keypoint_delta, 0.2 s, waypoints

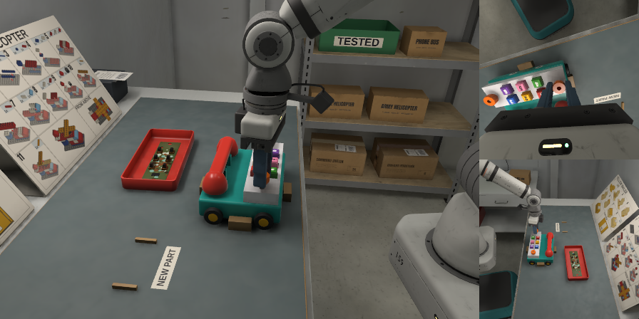R 45 357 579, 1 100 -1, -29 0 -96, 24. Camera 464, 1 49 87, 100 -2 0

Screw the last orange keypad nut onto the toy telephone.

R500506500502500491498500509
